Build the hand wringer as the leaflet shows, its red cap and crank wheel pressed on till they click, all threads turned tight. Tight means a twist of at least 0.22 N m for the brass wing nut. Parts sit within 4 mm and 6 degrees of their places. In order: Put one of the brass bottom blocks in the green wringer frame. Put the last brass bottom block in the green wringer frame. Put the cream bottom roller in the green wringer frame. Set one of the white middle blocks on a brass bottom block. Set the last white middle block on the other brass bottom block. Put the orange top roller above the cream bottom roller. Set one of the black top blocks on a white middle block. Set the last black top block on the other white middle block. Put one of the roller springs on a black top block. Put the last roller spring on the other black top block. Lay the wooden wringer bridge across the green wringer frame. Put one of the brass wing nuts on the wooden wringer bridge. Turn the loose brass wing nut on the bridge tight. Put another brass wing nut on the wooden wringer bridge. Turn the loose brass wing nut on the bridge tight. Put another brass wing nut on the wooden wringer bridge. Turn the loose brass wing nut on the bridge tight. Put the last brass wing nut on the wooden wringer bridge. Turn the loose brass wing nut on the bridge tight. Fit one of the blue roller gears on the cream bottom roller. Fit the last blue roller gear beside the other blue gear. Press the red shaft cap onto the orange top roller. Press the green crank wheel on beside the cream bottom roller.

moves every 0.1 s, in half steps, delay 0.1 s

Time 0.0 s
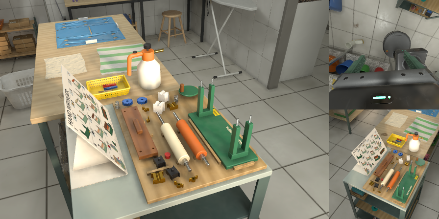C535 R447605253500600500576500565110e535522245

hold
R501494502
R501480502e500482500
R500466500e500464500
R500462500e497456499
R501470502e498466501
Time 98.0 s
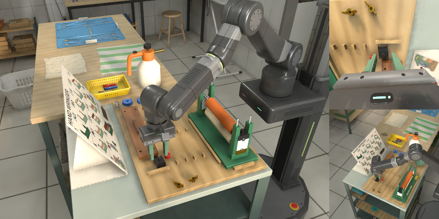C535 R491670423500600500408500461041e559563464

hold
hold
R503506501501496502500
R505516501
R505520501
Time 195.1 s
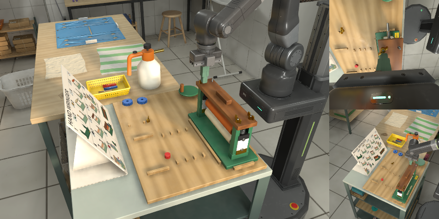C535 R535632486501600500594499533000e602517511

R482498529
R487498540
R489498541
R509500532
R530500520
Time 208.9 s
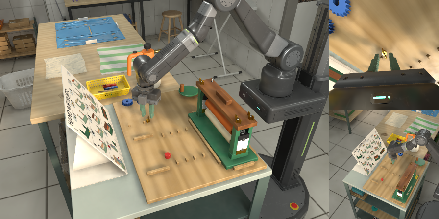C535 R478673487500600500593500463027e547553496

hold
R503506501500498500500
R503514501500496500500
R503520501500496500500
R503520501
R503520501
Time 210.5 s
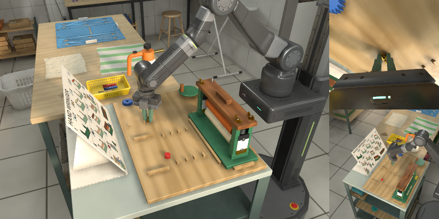C535 R479679487500600500594500466013e545556495

R521430504500490500500
R538416506500482500500
R552410506500474500500
R558412508502472499500
R559412510502472499500
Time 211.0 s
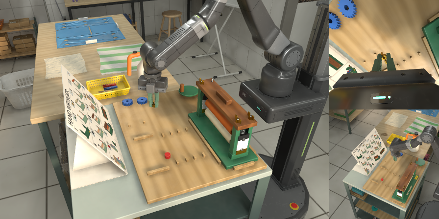C535 R487659488499600499598501480013e556543499

R559412510499472498500
R561412509499470498500
R563414509502470499500
R571422510502470499500
R579432512500470500500
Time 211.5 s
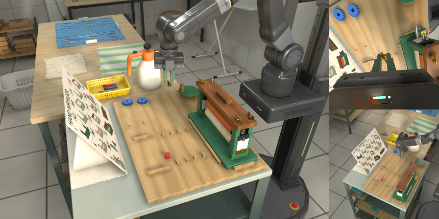C535 R502637490499600500600501505013e577527505

R589450513499468498500
R599466514499468498500
R603482514500470500500
R604492515500470500500
R601498515502472499500
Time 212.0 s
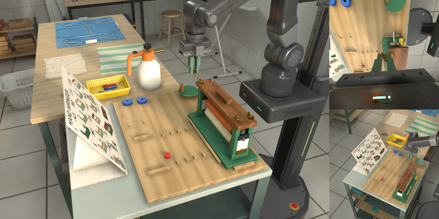C535 R529625493499600499593501537013e602517514

R591502514501476497500
R563512509499484498500
R531520505500492500500
R510514501
hold
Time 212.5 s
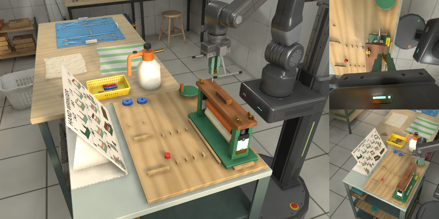C535 R546628496500600500586500551013e616514521

hold
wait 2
R497500499
R497502499
hold
hold
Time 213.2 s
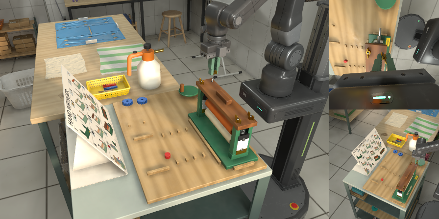C535 R546628495500600500586500551013e615514520

hold
R501506497500498500500
R500512493
R500516493
R500516496
R499516498
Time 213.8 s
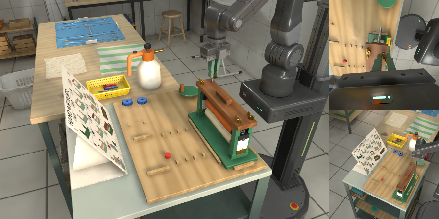C535 R546630494500600500586500552013e614514519

R500514500
R501514502
R501512502
R501508502
hold
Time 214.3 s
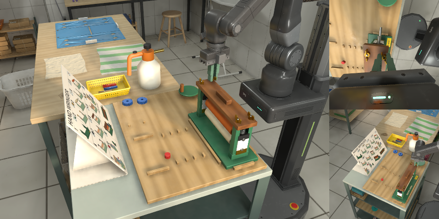C535 R545635494500600500586500552013e611515517

R503502501499506498500
R503502501499516498500
R503502501500526500500
R503502501500530500500
R503502501500534500500
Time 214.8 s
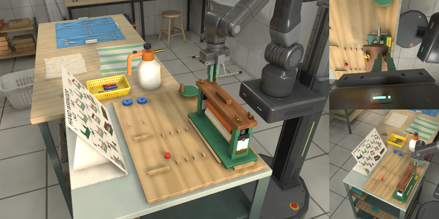C535 R545635494500600500591500542013e611515517

R503502501500536500500
R501502502500534500500
R501500502500530500500
R501500502500524500500
R503500501500516500500
